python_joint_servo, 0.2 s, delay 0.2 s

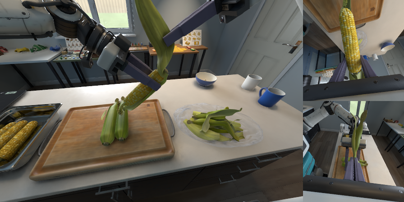R joints 96 53 -51 96 126 -82 -23, 444 -124 396, 15 81 -56, 98 -18 1, 2. L joints 123 23 -111 87 -20 51 121, 450 -93 273, -10 -76 -64, 99 -17 4, 46. Torso joints 391. Base. Head -12 41. Camera 153 -17 453, 74 -16 -66, -21 -98 0
right.servo_j([1.680, 0.933, -0.891, 1.674, 2.205, -1.439, -0.400])
right.gripper.move(0.002)
left.servo_j([2.147, 0.405, -1.940, 1.526, -0.348, 0.884, 2.103])
left.gripper.move(0.046)
torso.move(0.391)
base.move(0.000, 0.000, 0.000)
head.move(-0.208, 0.716)

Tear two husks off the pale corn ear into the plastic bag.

right.servo_j([1.648, 1.025, -0.913, 1.807, 2.179, -1.348, -0.333])
right.gripper.move(0.000)
left.servo_j([2.249, 0.301, -2.009, 1.427, -0.405, 1.078, 2.162])
left.gripper.move(0.037)
head.move(-0.210, 0.716)
